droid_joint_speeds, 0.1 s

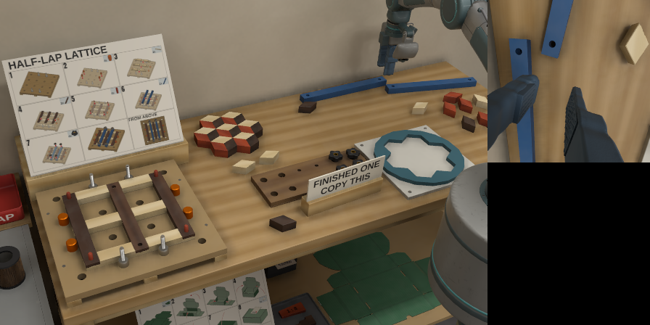R joints 13 68 47 0 65 -90, 763 -169 110, 0 0 -100, -97 23 0, 37. Torso joints 298. Base. Camera -661 1019 1077, 72 -34 -60, -41 -91 2

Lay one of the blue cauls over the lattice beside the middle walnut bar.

[0.00, -0.01, 0.01, 0.00, 0.00, 0.01, 0.59, 0.000, -0.001, -0.238, -0.01]
